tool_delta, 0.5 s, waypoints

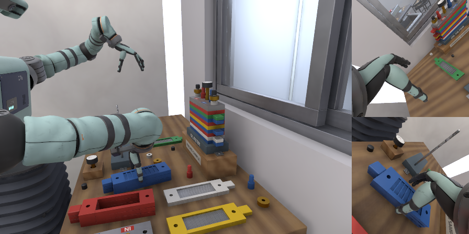R -134 340 575, 0 100 0, -38 0 92, 71, tips 13 -2 104, 20 81 105, 5 81 106. L -200 54 948, 0 100 0, -97 0 -25, 81, tips 13 10 103, 18 -89 104, 3 -90 105. Base. Camera 1180, -1 28 96, 100 5 0

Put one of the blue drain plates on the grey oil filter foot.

R500499502500500500482t500510501i500491500m500493500 L500500500500500500500 B500500500
